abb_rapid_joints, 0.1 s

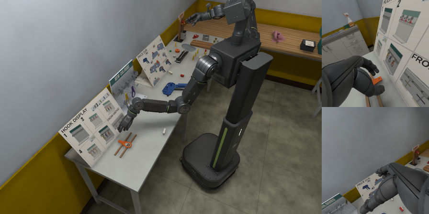R joints 120 45 -83 134 -112 70 -35, 431 -7 554, 28 79 -54, 93 -37 -7, 81, tips 13 -10 103, 18 89 104, 3 90 105, -11 90 102, -24 88 86. L joints 9 16 60 90 160 71 -119, 293 690 101, 33 16 -93, 42 -91 -1, 33, tips 13 -17 104, 20 -62 105, 6 -63 105, -9 -34 56, -18 -33 50. Torso joints 821. Base. Camera -546 1052 1154, 55 -45 -70, -64 -77 0
T_ROB_R: MoveAbsJ [120.4,45.1,-82.8,133.7,-111.7,69.9,-35.4], vmax, fine, tool0;
T_ROB_R: g_MoveTo 80.6;
T_ROB_R: Set_thumb [12.5,-10.4,103.3];
T_ROB_R: Set_index [17.8,89.0,104.3];
T_ROB_R: Set_middle [3.3,89.6,105.3];
T_ROB_R: Set_ring [-10.6,89.9,102.2];
T_ROB_R: Set_little [-23.7,87.8,85.8];
T_ROB_L: MoveAbsJ [8.8,15.6,60.2,90.3,160.4,70.5,-119.0], vmax, fine, tool0;
T_ROB_L: g_MoveTo 33.0;
T_ROB_L: Set_thumb [12.7,-16.6,104.4];
T_ROB_L: Set_index [19.8,-61.9,105.3];
T_ROB_L: Set_middle [5.8,-62.5,105.0];
T_ROB_L: Set_ring [-8.6,-33.9,55.6];
T_ROB_L: Set_little [-18.0,-32.8,50.2];
Set_torso [821.4];
Set_base [0.0,0.0,0.0];

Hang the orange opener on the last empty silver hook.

T_ROB_R: MoveAbsJ [120.4,45.0,-82.7,133.8,-111.7,70.0,-35.4], vmax, fine, tool0;
T_ROB_L: MoveAbsJ [15.2,21.4,62.0,76.0,152.3,71.5,-124.8], vmax, fine, tool0;
T_ROB_L: g_MoveTo 32.9;
T_ROB_L: Set_thumb [13.0,-16.6,104.3];
T_ROB_L: Set_index [19.8,-61.7,105.3];
T_ROB_L: Set_middle [5.8,-62.7,105.0];
T_ROB_L: Set_ring [-8.6,-33.9,55.7];
T_ROB_L: Set_little [-18.1,-32.9,49.4];
Set_base [0.0,-0.2,0.0];
